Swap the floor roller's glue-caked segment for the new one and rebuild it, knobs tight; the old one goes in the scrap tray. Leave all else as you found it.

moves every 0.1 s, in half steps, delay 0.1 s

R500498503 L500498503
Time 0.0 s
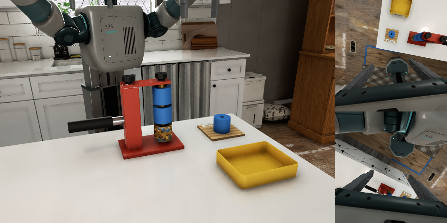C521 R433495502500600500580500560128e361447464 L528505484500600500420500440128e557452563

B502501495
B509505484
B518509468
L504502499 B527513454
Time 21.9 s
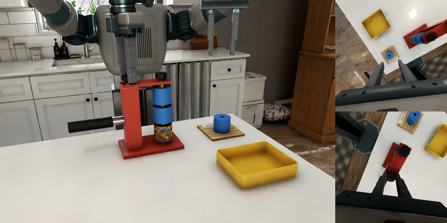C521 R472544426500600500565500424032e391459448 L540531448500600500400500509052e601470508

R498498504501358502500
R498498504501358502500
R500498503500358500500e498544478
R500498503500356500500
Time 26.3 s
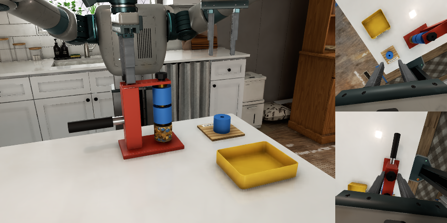C521 R472544427500600500477500597045e388482438 L540531448500600500400500509052e601470508

R498498501500644500500e502468512
R498498501500644500500
R497498502500644500500
R498498504499644498500e506466513
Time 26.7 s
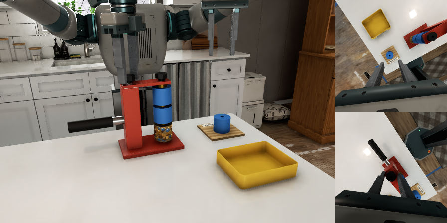C521 R472544426500600500557500582045e388476440 L540531448500600500400500509052e601470508

R498498504499644498500
R497496502500642500500e508460517
R498498501500642500500
R498498501500644500500
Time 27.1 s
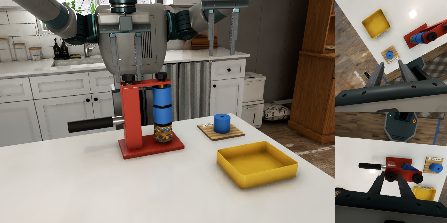C521 R472544427500600500599500513045e389469443 L540531448500600500400500509052e601470508

R498498501500644500500e512462518
R497498502499644498500
R497496502499642498500
R497498502500634500500e516460523
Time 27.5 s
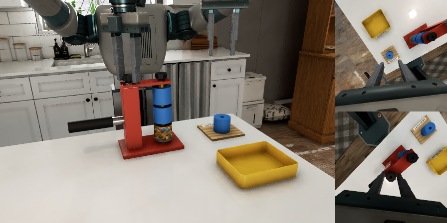C521 R472544427500600500576500435045e391462446 L540531448500600500400500509052e601470508

R497498502500596500500
R498498501500552500500
hold
hold
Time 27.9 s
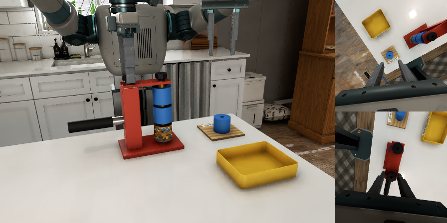C521 R472544427500600500534500406045e393456450 L540531448500600500400500509052e601470508

hold
hold
R497498502500494500460
R497498502500480500460
R498498504500442500467
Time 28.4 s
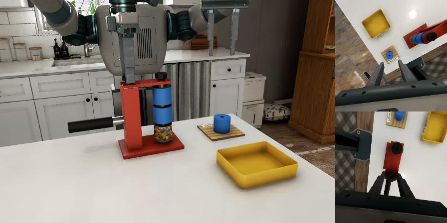C521 R472544426500600500534500406033e393456450 L540531448500600500400500509052e601470508

R498498504500402500500
R498498504500372500500e490544475
R498498504500360500500
R498498504500358500500
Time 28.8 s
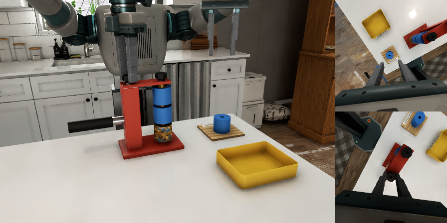C521 R472544426500600500572500431032e391461447 L540531448500600500400500509052e601470508

R500498503500358500500e494546477
R500498503500356500500
R500498503500356500500e498542481
R500498503500356500500
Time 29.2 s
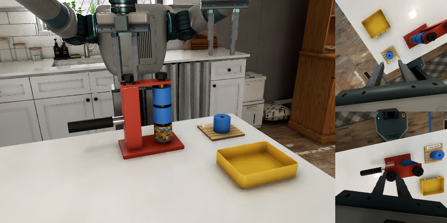C521 R472544427500600500600500506032e389468444 L540531448500600499400500509052e601470508

R500498503500356500500e499540483
R500498503500356500500
R500498503500356500500
R500498503500356500500e506538485
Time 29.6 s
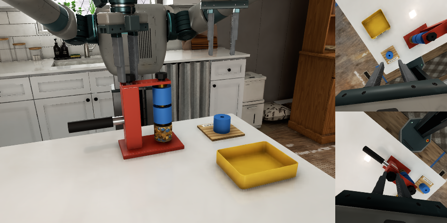C521 R472544426500600500562500579032e388475441 L540531448500600499400500509052e601470508

R500498503500356500500
R500498503500356500500
R500498503500356500500e508532488
R501498504500358500500
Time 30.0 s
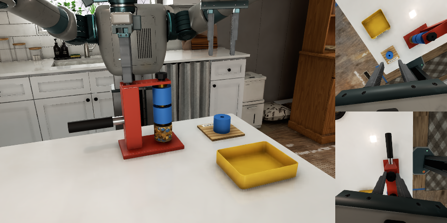C521 R472544426500600500483500599032e388481439 L540531448500600500400500509052e601470508

R501498504500358500500
R501498504500356500500e508530491
R501498504500356500500
R501498504498356501500
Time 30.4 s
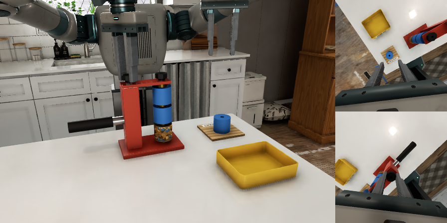C521 R472544426500600500416500554032e388486437 L540531448500600500400500509052e601470508

R501498504498356501500e511528491
R500498503498356501500
R500498503498356501500
R500498503500356500500e508524494
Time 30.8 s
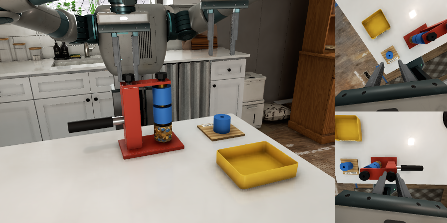C521 R472544426500600500404500473032e389490436 L540531448500600500400500509052e601470508

R500498503500364500500
R500498503498404501500
R500498503500448500500
hold
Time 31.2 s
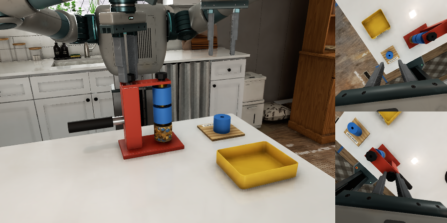C521 R472544426500600500449500414032e390494435 L540531448500600500400500509052e601470508

hold
hold
hold
R498498504500506500513
